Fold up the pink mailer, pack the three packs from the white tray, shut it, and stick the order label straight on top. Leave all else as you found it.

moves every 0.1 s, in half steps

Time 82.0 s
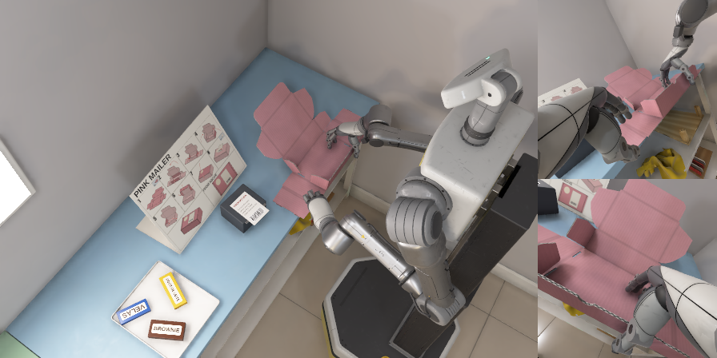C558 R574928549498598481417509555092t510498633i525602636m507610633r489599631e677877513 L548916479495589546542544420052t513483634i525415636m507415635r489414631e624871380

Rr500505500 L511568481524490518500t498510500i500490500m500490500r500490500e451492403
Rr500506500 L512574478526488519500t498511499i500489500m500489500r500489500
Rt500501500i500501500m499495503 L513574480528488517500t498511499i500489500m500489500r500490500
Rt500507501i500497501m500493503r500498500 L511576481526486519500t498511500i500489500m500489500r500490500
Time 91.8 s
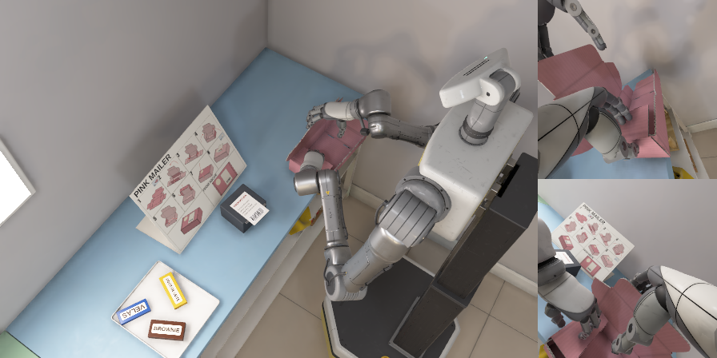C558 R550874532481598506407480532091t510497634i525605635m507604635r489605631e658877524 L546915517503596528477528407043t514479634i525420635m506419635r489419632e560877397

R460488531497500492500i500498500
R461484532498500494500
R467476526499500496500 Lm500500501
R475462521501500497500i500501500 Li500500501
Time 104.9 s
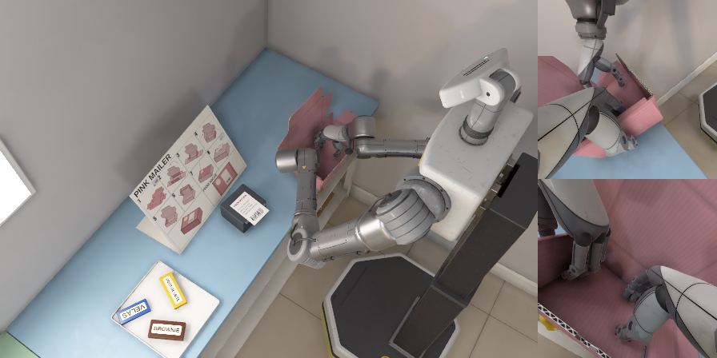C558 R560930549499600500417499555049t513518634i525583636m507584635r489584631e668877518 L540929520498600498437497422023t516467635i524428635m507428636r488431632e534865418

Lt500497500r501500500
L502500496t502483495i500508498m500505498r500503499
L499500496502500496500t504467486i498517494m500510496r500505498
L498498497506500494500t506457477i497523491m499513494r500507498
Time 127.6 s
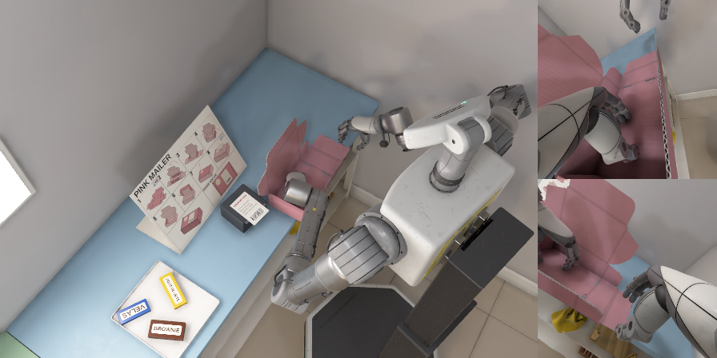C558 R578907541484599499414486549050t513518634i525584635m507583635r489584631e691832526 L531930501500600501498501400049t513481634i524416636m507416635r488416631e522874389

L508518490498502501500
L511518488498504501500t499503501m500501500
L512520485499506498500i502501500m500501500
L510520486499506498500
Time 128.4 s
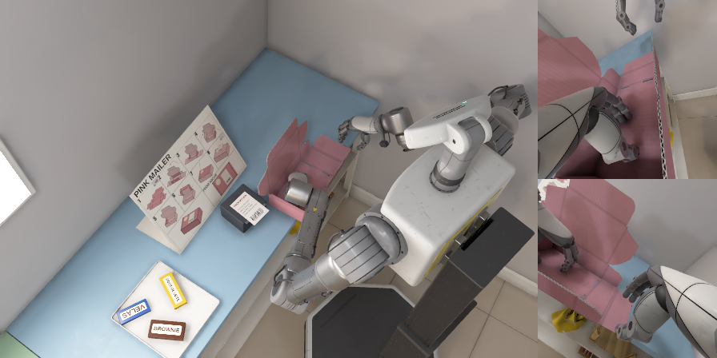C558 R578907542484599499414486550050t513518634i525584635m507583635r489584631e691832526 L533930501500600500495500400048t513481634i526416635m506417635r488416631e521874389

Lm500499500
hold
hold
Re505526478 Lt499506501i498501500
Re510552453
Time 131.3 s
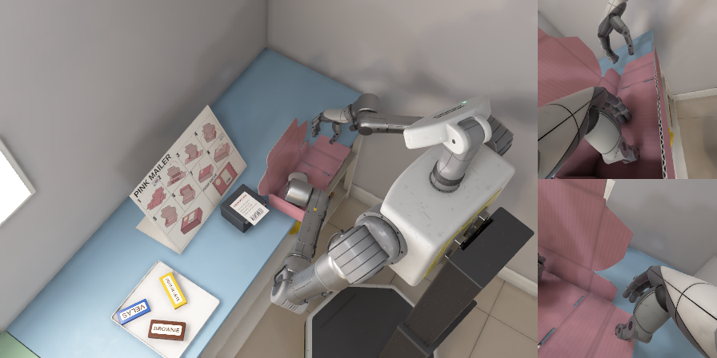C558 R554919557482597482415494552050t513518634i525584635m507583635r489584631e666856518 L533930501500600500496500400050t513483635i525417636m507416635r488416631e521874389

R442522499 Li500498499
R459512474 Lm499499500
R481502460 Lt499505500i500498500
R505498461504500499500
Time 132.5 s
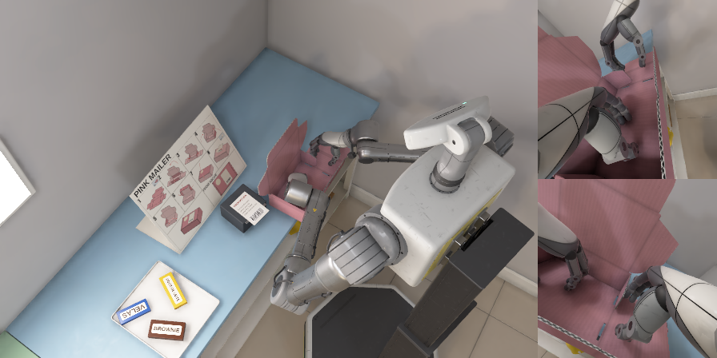C558 R553922533482598490416490553049t513518634i524583635m507583635r489584631e667867500 L533930500500600500496500400043t514479633i524420635m506419635r488416631e521874388

R462510446515512526500 Lt500499500i500499500m500498500
R454512458516512532500 Lt499500500
R446512473518512531500 Li500498500
R449512488516510528500 Lt499501501i500498501m500499501
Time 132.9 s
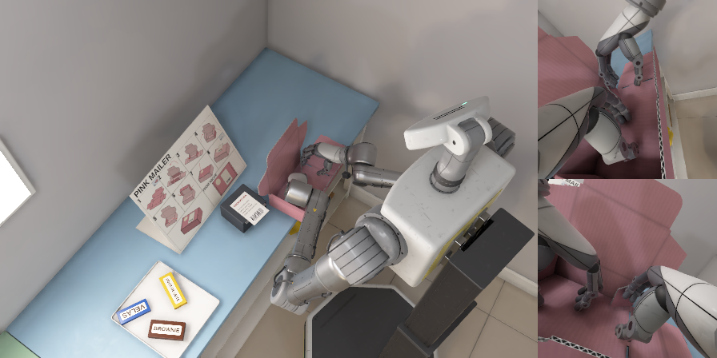C558 R542924526461592503425467557048t513518634i525581635m507583635r489584631e661877477 L533930500500600500496500400044t514479633i524420635m506418634r488416631e521874389

R459510496513508520500i501502501
R478506500m500501500 Lt499502501
R501498502499500498500i500501500
R529486505490494485500m500504501
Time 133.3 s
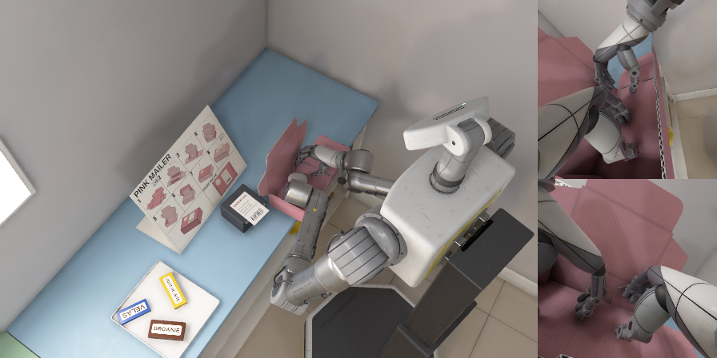C558 R540924526457590506428462558048t513518634i525583636m507582635r489584631e655879468 L532930500500600500496500400043t514478634i524420635m506418635r488416631e521874389

R550478511485490474500
R555476519483486470500
R546466527484486472500i500501500
R529440529487490477500m500499500 Li501497500m501498500
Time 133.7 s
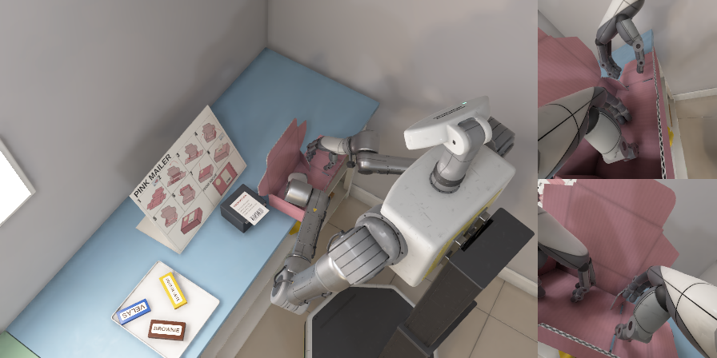C558 R550918530475597494418483555050t513518634i525583635m506585636r489584631e666872489 L533930500500600500496500400043t514479634i524420635m506418635r488416631e521874389

R528432520495494484500
R554456503505496492500
R584486490514500500500
R598500486518502502500
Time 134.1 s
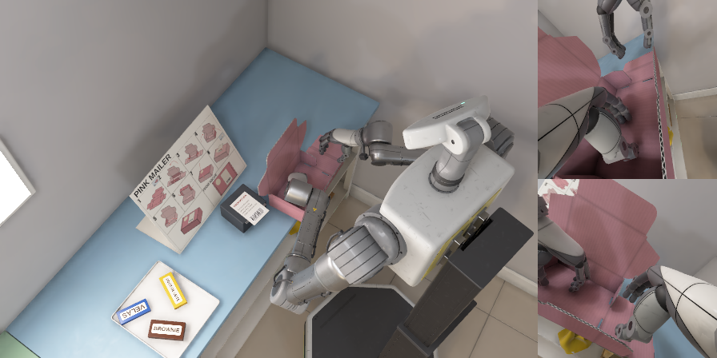C558 R563911531479598499417483553050t513518634i525584635m506584636r489584631e676867494 L533930500500600500496500400044t514479634i524420635m507418635r488416631e521874389

R598504486519502504500
R596504485521500503500e587474436
R587512486518500502500e574476435
R564530489513500501500
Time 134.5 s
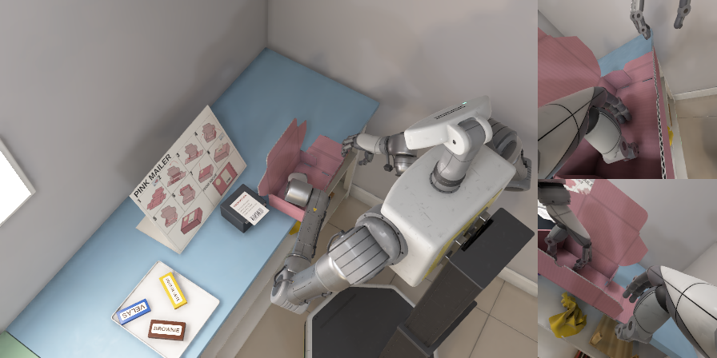C558 R582912529477597512418474550049t513518634i525584635m506584636r489584631e694862481 L533930500500600500496500400044t514479634i525419635m507417635r488416631e521874389

R538546497508500502500
R513556501
R492550505502502499500
R476526511499502496500
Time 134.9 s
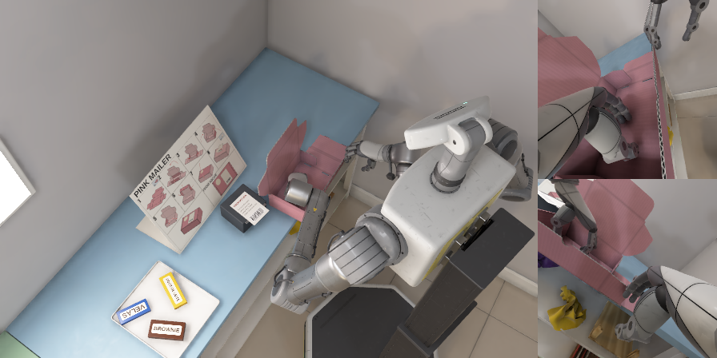C558 R583923529477596514418473550049t513518634i525584635m506584636r489584631e694864473 L533930500500600500496500400044t514479634i525419635m507417635r488416631e521874389

R464504514497500495500
R460496516496500493500
R455498512496500493500 L501518494
R443496504496500491500
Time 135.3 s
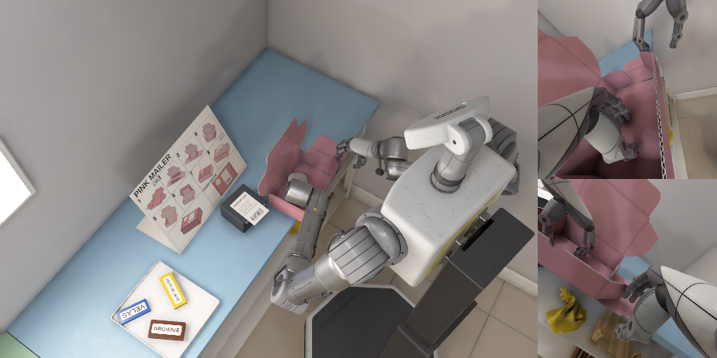C558 R575923532481597512417478551049t513518634i525583635m506584636r489584631e687867480 L533930500500600500496500400044t514479634i524419635m507417635r488416631e521874389

R435494488495500489500
R436494472492500488500
R448494460492500488500
R461494451492500488500
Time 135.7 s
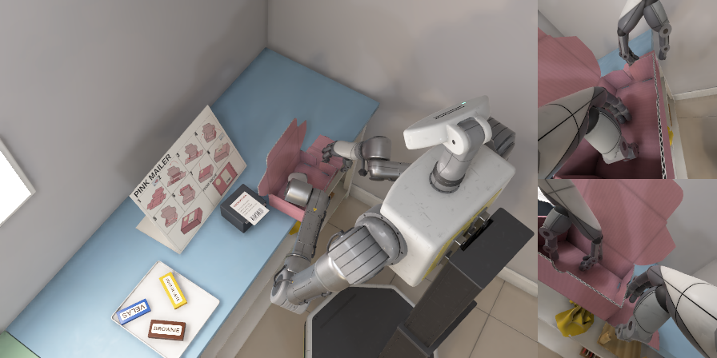C558 R564922526489599507416487552049t513518634i525583635m506584636r489584631e675871484 L533930500500600500496500400044t514479634i524419635m507417635r488416631e521874389

R475494443492498488500i500501500e472512497
R490492440492498488500i500501500e484508494
R503494443492500488500e494506487
R516496451493500490500e503502486
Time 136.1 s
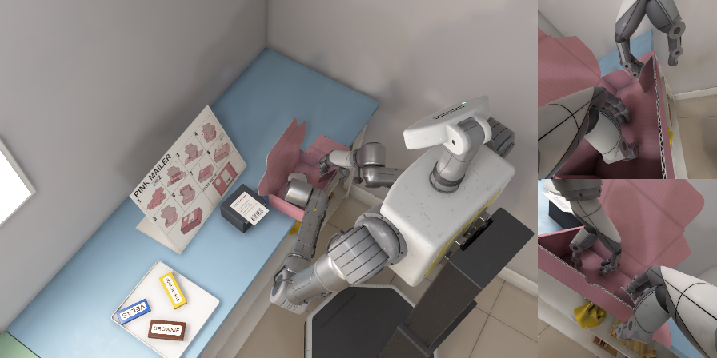C558 R563921514497600501415497552050t513518634i525585635m506584636r489584631e671873482 L533930500500600500496500400044t514479634i525419635m507417635r488416631e521874389

R519498466495500492500
R511498483
R498498501500500500500
R486496526504500507500i500498500
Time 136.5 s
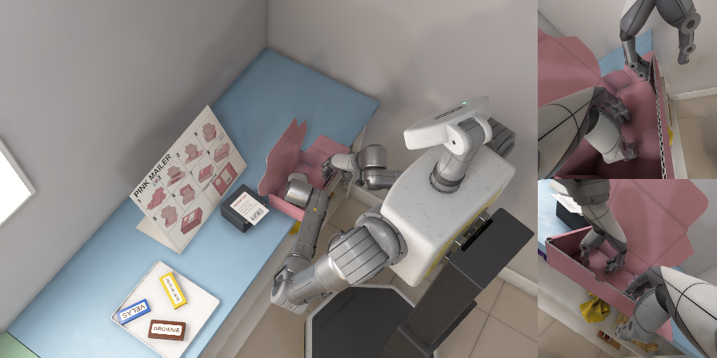C558 R564920512499600500415499552050t513518634i525585635m506584636r489584631e672873481 L533930500500600500496500400044t514479634i525419635m507417635r488416631e521874389

R482492545507500510500
R488490555508500512500
R501480552507500510500
R510454537505500508500
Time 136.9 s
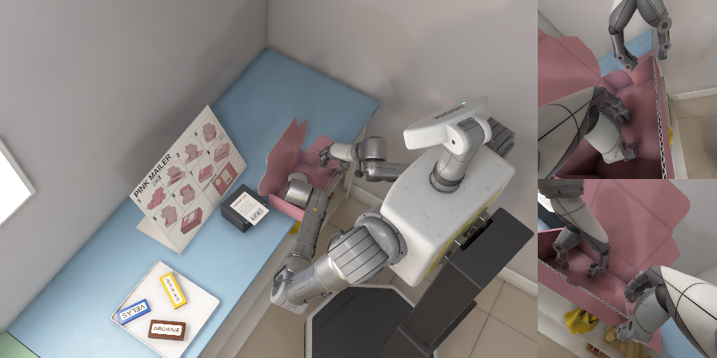C558 R562917523492600505415490552049t513518634i525583636m506584636r489584631e672872485 L533930500500600500496500400044t514479634i525419635m507417635r488416631e521874389

R519442528504494509500
R530466528499482513500
R541494533496474517500
R546508537495470518500
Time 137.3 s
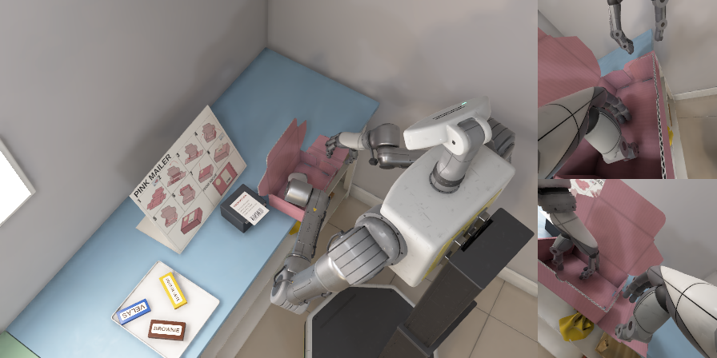C558 R568911529482598503410482540049t513518634i525583636m506584636r489584631e682864493 L533930500500600500496500400044t514479634i525419635m507417635r488416631e521874389

R544510538496468519500
R542508539494468520500
R544508538494468520500
R541508538493468519500
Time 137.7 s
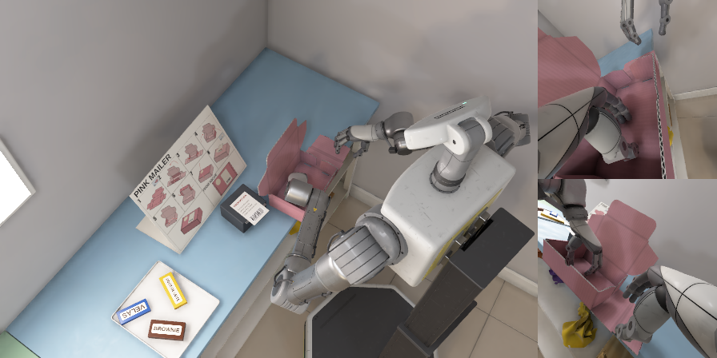C558 R576913536468595494406470519049t513518634i525583636m506584636r489584631e694846511 L533930500500600500496500400044t514479634i525419635m507417635r488416631e521874389

R541508538493470519500
R546508544495472518500e455362629
R544506543495476515500e446394597
R530500524e463442553
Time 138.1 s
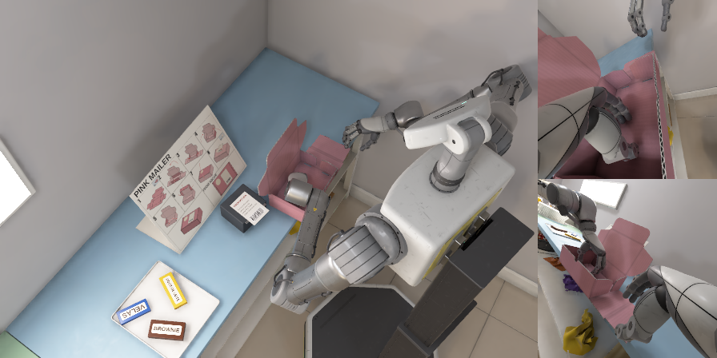C558 R584914544459590484409459503049t513518634i525583636m506584636r489584631e688821534 L533930500500600500496500400044t514479634i525420635m507418635r488416631e521874389

R510498505498494501500
hold
hold
R509528496502506513500t500498500i500503500m500503500r500503500
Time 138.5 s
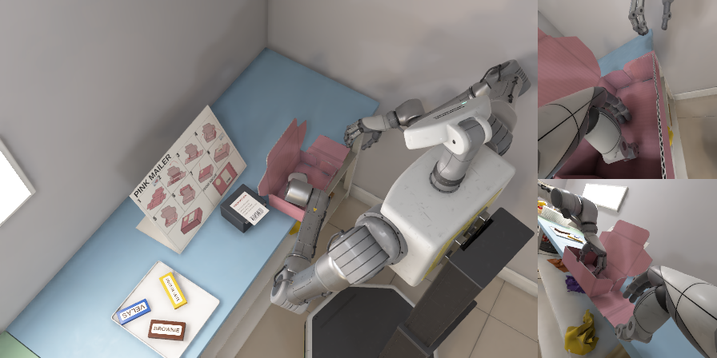C558 R585914544459590484409459502049t513518634i525583636m506584636r489584631e686818536 L533930500500600500496500400044t514479634i525419635m507417635r488416631e521874389

R523556495505514526500t499494500i500506500m500506500r500506500
R532572491506518532500t499491500i500509500m500509500r500509500
R531572492508518531500t498489500i500511500m500510500r500510500
R528572491508518531500t498489500i500511500m500511500r500511500
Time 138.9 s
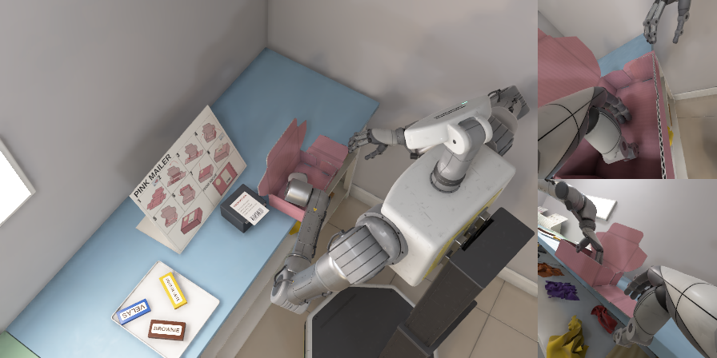C558 R590928544439579493421440510071t511507634i525595636m507594636r489595631e689834525 L533930500500600500496500400044t514479634i525419635m507417635r488416631e521874389

R526572493508518531500t498489500i500511500m500511500r500511500
R523574492506520527500t498489500i500510500m500511500r500511500
R518576491504522521500t499492500i500508500m500509500r500509500
R506572491505524511500
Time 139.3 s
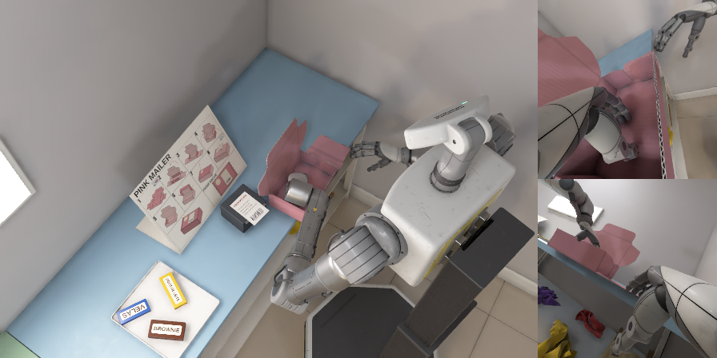C558 R594943543425566505435426518097t509494634i525608636m507608636r489608632e683852513 L533930500500600500496500400044t514479634i525419635m507417635r488416631e521874389

R497564492502526503500i500502500
R489548498502528499500e471540459
R483530504501528497500e484528468
R477512508501528497500
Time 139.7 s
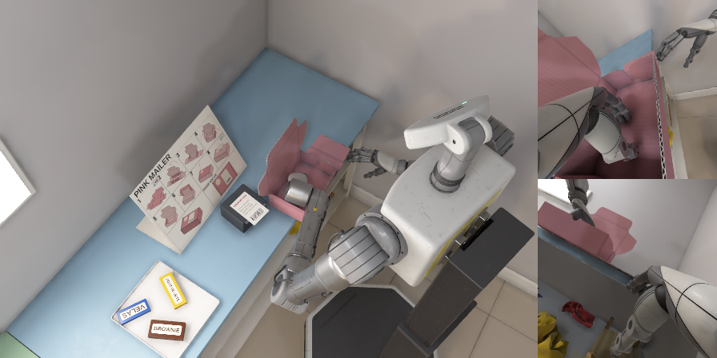C558 R592951544427566519440426529098t509494634i525609636m507609636r489609632e676862504 L533930500500600500496500400044t514479634i525419635m507417635r488416631e521874389

R475502509501524497500
R483496506502516499500
hold
R499498498500502500500
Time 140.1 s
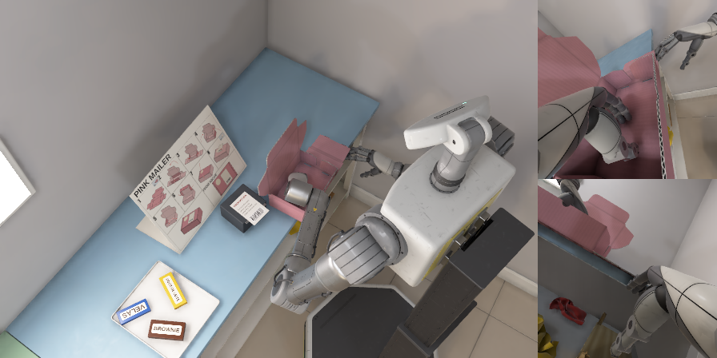C558 R589951545430566526443426535098t509494634i525609636m507609636r489609632e677864500 L533930500500600500496500400044t514479634i525419635m507417635r488416631e521874389

hold
R500496500i500499500m500499500r500499500
R499480506502496503500t501503500i500495500m500496500r500495500
R497462509503490508500t501507500i500492500m500492500r500492500
R490450511502480511500t502509500i500490500m500490500r500491500
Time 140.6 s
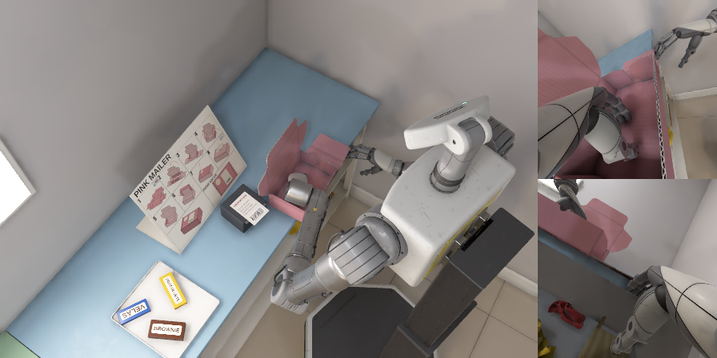C558 R589947546428564525444424532090t510498634i525603636m507604636r489604632e678862502 L533930500500600500496500400044t514479634i525419635m507417635r488416631e521874389

R485446510501470509500t501509500i500490500m500490500r500491500
R478444507500464507500t501509500i500490500m500490500r500491500
R472444504498462504500t502509500i500490500m500491500r500493500
R466444499497464502500t501509500i500490500m500491500r500496500
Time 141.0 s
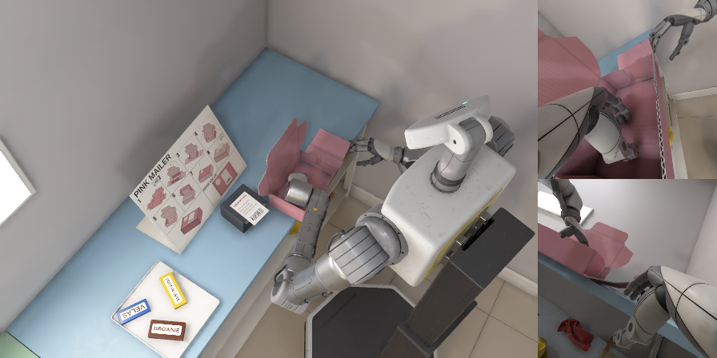C558 R585936547421561507442421519064t512509634i525590636m507589636r489590632e678855512 L533930500500600500496500400044t514479634i525419635m507417635r488416631e521874389

R464444492498466501500t501509500i500490500
R461442487501468497500t501509500i500495500m500494500r500495500
R459444484500468493500t500502499i500498499m500497499r500496500e489450557
R455446479502472489500t501515497i500491498m500492498e490448554
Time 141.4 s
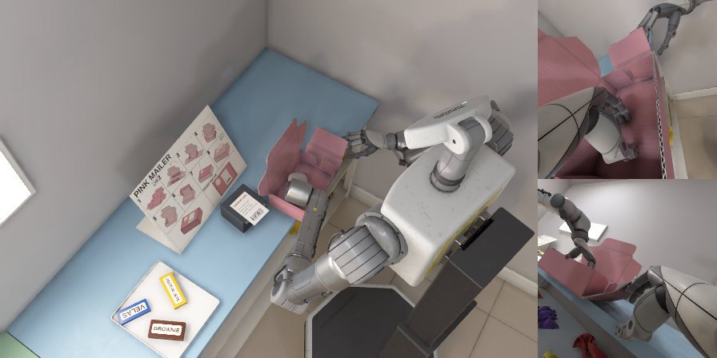C558 R577925544422562489437423506046t513519634i525581636m506582636r489583631e676846523 L533930500500600500496500400044t514479634i525419635m507417635r488416631e521874389

R451448477503476486500t502527493i499484496m500491497
R449450476506478484500t502525494i499486497m500492498
R448456474510478482500t498490502i501510502m500505501
R446462476511476481500i501518504m500507502
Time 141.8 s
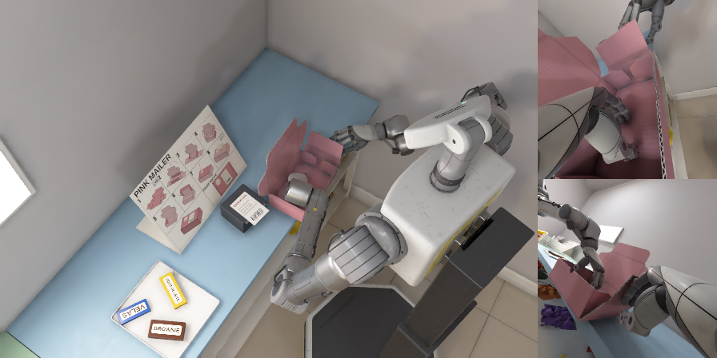C558 R567916539433571480429430491015t517539630i524568633m506574633r489582631e674836532 L533930500500600500496500400044t514479634i525419635m507417635r488416631e521874389

R446468476513476480500i501520503
R449474473513474480500i501512501
R455482472515474479500
R464490474516474477500
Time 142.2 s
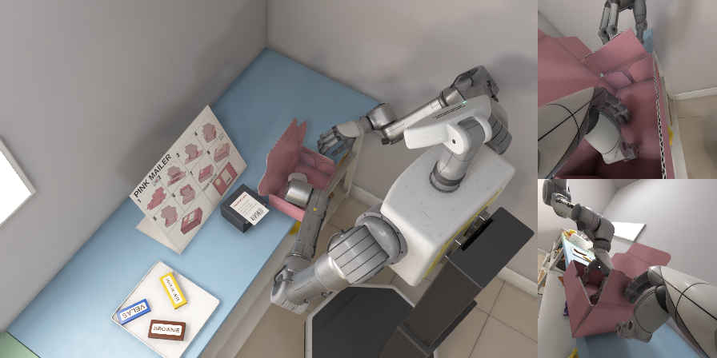C558 R558911534448582477423443472044t514521634i525584636m506580635r489582631e666828541 L533930500500600500496500400044t514479634i525419635m507417635r488416631e521874389

R467496471517472479500i501504500
R471504474519472478500i501503500
R473510477519472478500i501502500
R476516482519472478500i501500500
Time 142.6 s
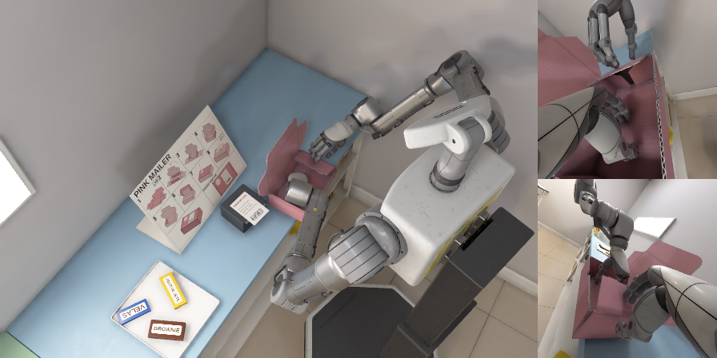C558 R553912529465592481423460450046t514521634i525585636m506580635r489582631e652819548 L533930500500600500496500400044t514479634i525419635m507417635r488416631e521874389

R480520487519474478500i501499500
R486520493517476479500i500498500
R492518498517478482500i500497500
R494518499515482483500i499497500m500502502
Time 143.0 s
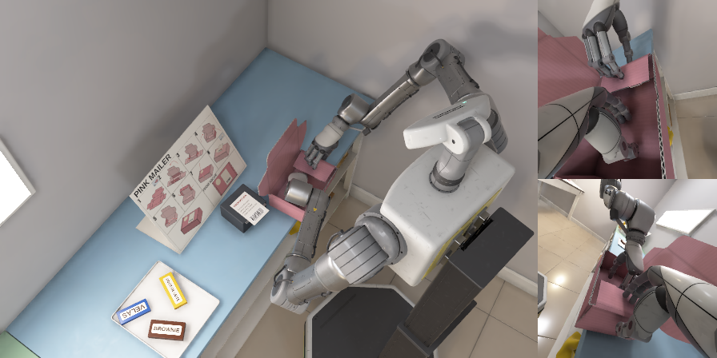C558 R550916528481597488429478433044t514521634i526584636m506579633r489582631e636811552 L533930500500600500496500400044t514479634i525419635m507417635r488416631e521874389

R493522497513484484500i499497500
R491522497511486483500m500504503
R492520498510488486500
R493518500512488485500
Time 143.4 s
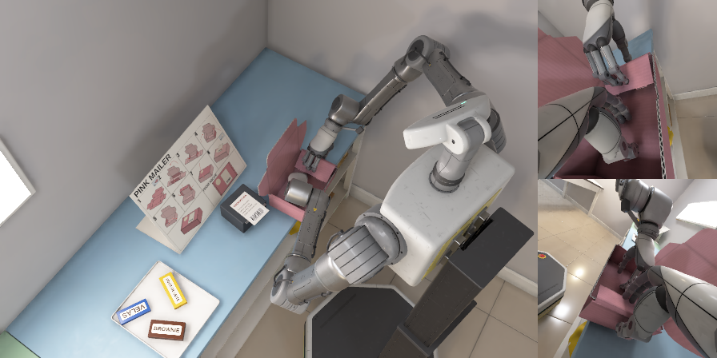C558 R549920528491599495435490425044t514521634i525581636m506582636r489582631e624807552 L533930500500600500496500400044t514479634i525419635m507417635r488416631e521874389

R496520501512488482500
R496514501508492487500m501499500
Rm501498500
hold
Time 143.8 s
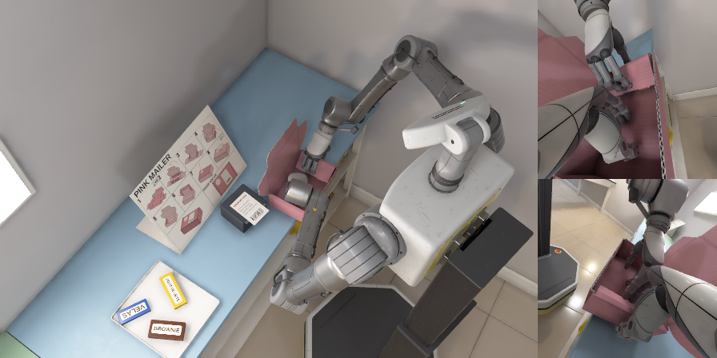C558 R549923528499600501439500421045t514521634i525581636m507583636r489582631e615805550 L533930500500600500496500400044t514479634i525419635m507417635r488416631e521874389

Rm500497500
R500502500t500501500i500498499m500498499r500498500
R495514503501498497500t501504500i500494500r500495500
R493526507502494496500i500495500
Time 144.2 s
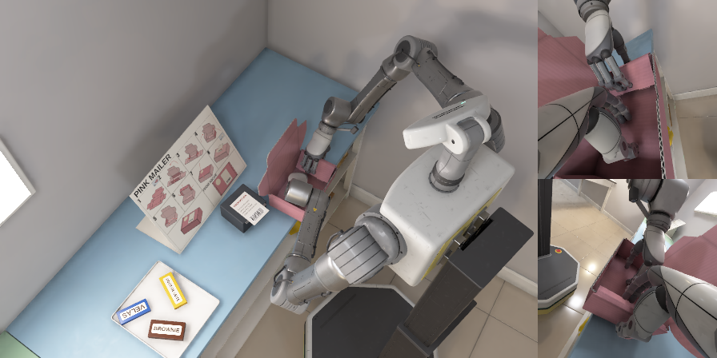C558 R548924529500600501439500420042t514522634i525579635m507582635r489580631e614805550 L533930500500600500496500400044t514479634i525419635m507417635r488416631e521874389

R493530507502492496500t501504500i500501500m499499500r499500500
R496526505505490497500t500503500i500503500
R498518504503490498500t500503500r500502500
R498508504502492499500t500503500
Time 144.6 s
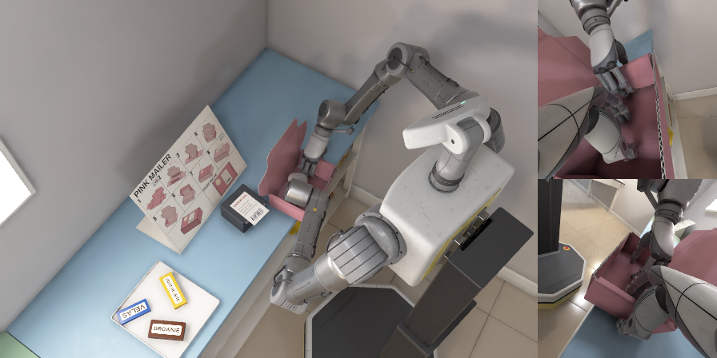C558 R547929530502600503445503417038t515526634i525581636m506581635r488580631e609809547 L533930500500600500496500400044t514479634i525419635m507417635r488416631e521874389

R499502503497494502500t500503500
R501500504493494504500t500503501
R502498506490494507500
R503498508487496509500t501503500
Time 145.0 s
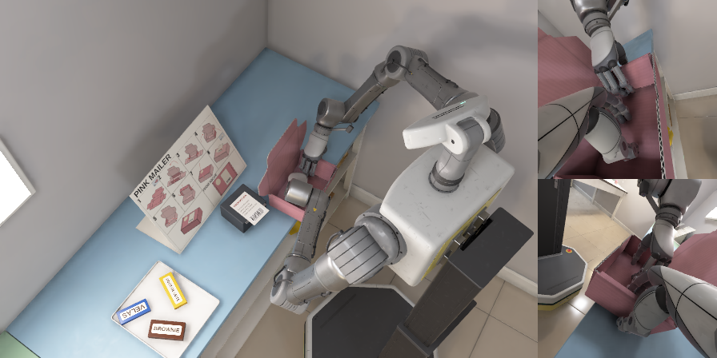C558 R547929531499600498449498414036t515530635i525582636m506582636r489580631e609812547 L533930500500600500496500400044t514479634i525419635m507417635r488416631e521874389

R502496506485498510500t501505500
R503498505484500508500
R502498503484500508500t501504500
R504498502487500509500t500507498i500494499m500497499r500499500
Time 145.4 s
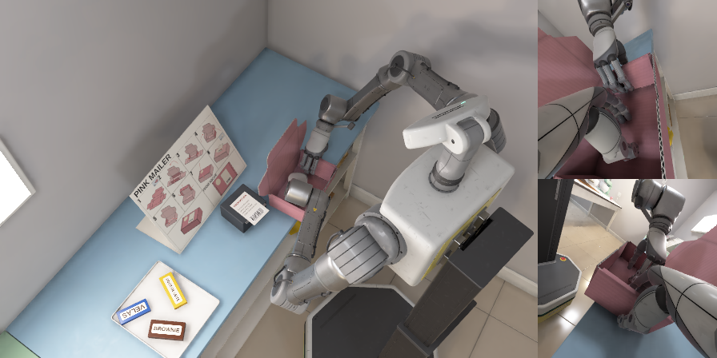C558 R547929532493599487450485414032t516534635i525582636m506582636r489580631e612817546 L533930500500600500496500400044t514479634i525419635m507417635r488416631e521874389

R501498502488500508500t502523491i499485497m500492498r500497499
R501498502488500508500t504537482i498477494m500487496r500494499
Rt505538479i498477493m500489496r500494499
Rt504537480i498482494m500491497
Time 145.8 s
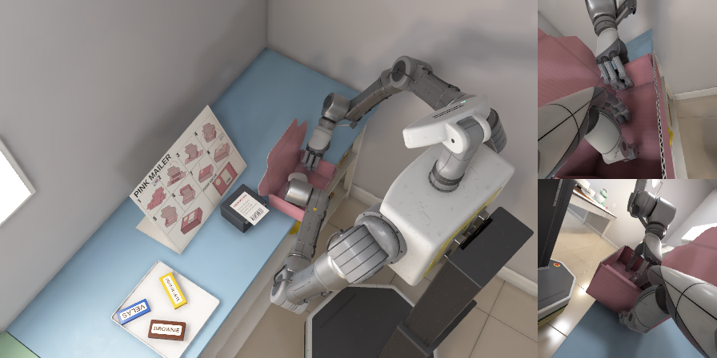C558 R548929533488597480451476416013t517542632i524571634m506572633r489575630e614821544 L533930500500600499496499400044t514480634i525420635m507418634r488416631e521874389

R496494491t504535482m500494499r500496500
Rt503534482r500496500
Rt502531483i499486496m500496500r500496500
Rt502532482i499485495m500494498r500496499
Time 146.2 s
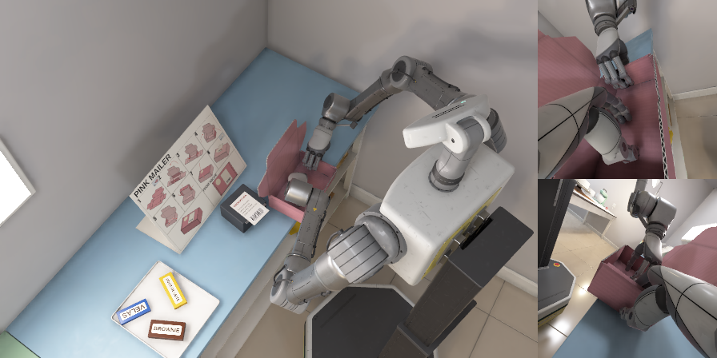C558 R548929533488597480451476416004t518547631i523567633m506568632r489570630e615821544 L533930500500600499496499400047t513483634i525420635m507418634r488416631e521874389

Rt501524488i499488496m500495499r500498500
Rt500509496i500496498m500499499r500501500
Rt500500499i500501500m500501500r500502500
Rm500502500r500503500
Rt500501499i500502500m500502500
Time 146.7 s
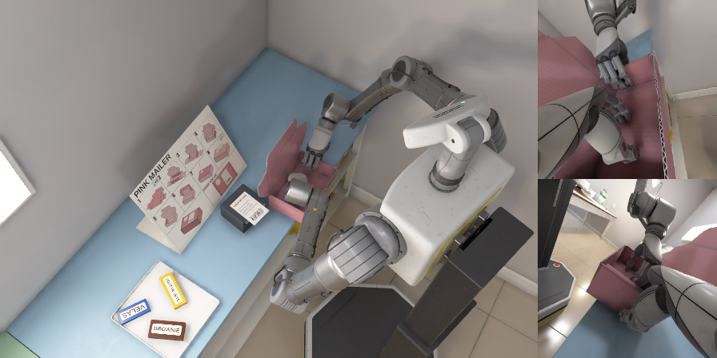C558 R548929532488597479452476416009t517543632i524567633m506568632r489571630e614821545 L533930500500600499496499400047t513483634i525420635m507418634r488416631e521874389

Rt500502499m500502500r500502500
Rt500501499i500503500m500503500r500503500
Ri500502500m500502500r500502500
Ri499500500m499500500r500501500
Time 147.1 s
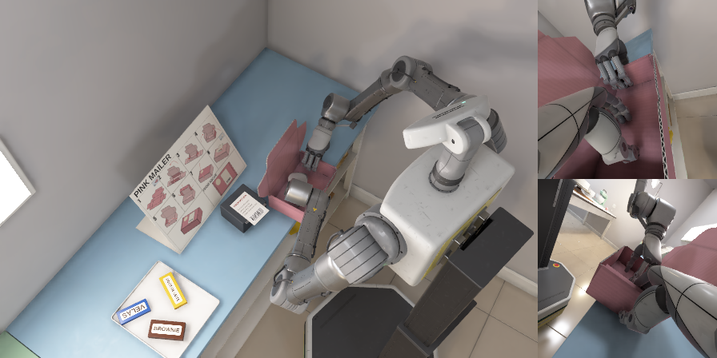C558 R548928532488597479452476416014t517541632i524570633m506571632r489574630e614821544 L533930500500600499496499400047t513482634i525420635m507417634r488416631e521874389

Rt501503499i500498500m500498500r500498500
Rm500497500
R496498491507500496500i500497500r500498500
R495498484513500491500t501504499m500498500
R495498484520500487500t501505498
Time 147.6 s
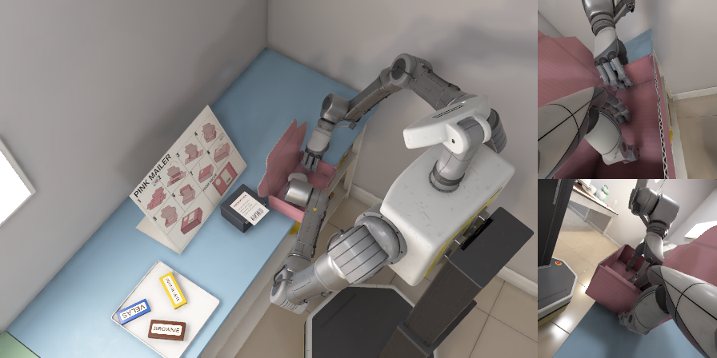C558 R547928531490598484451481415013t517539632i523567633m506568632r489571630e613818545 L533930500500600499496499400047t513483634i525420635m507418634r488416631e521874389

R494502487525500484500t501507498
R494504487530500483500t502509497i500499500
R496504486528500484500t502510497
R496504491517498489500
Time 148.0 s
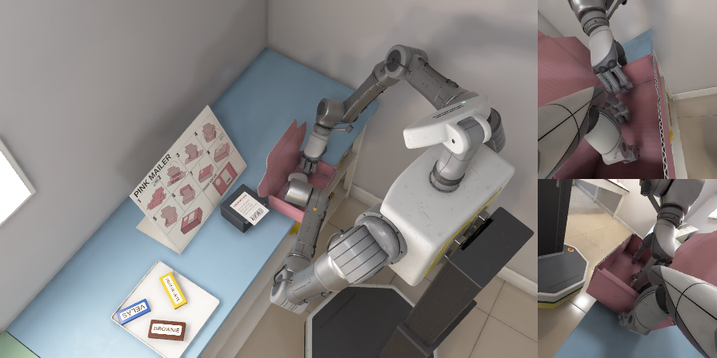C558 R547929531501600503449503414012t517538632i523566633m506568632r489571630e607809547 L533930500500600499496499400047t513483634i525420635m507418634r488416631e521874389

R497502492t502512496
hold
R498500494500500500500t503513496
Rt503514495
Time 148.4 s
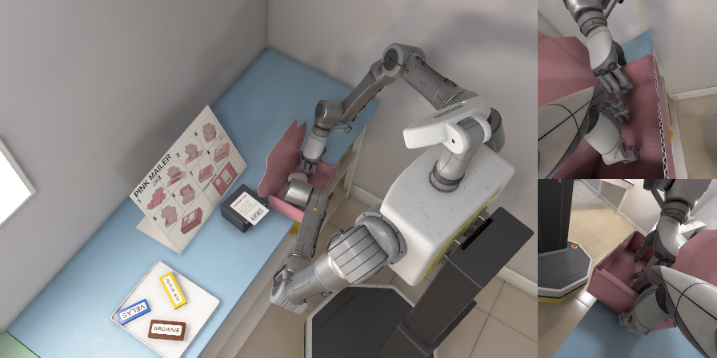C558 R547929531503600506450507414011t517539632i523565633m506568632r489571630e606808546 L533930500500600499496499400047t513483634i525420635m507418634r488416631e521874389

Rt503514495
Rt500499501i502505502m500503503r500501501
R498500494t499495502i502502502m500500503r500498501
R499500496t499494502i501500502r500497501
R501502502i500496500m500496500r500496500
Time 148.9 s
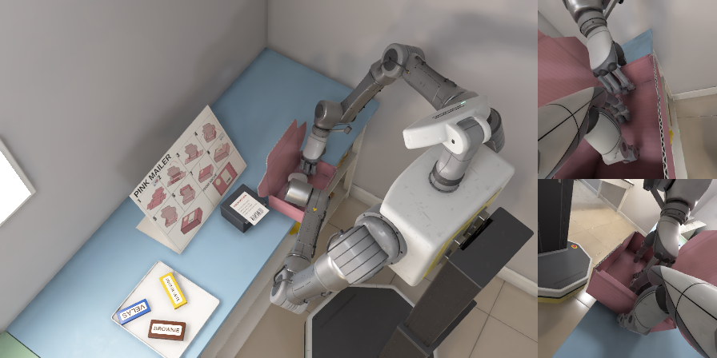C558 R547929530503600506450507413018t516534634i525568635m506568635r489570631e605808546 L533930500500600499496499400047t513482634i525420635m507417635r488416631e521874389

R502502503i500495500m500495500r500495500
R503500505497500502500t500499500i500494500m500495500r500495500
R503500505493500504500m500495500r500496500
R502500503490500507500i500494500m500495500r500495500
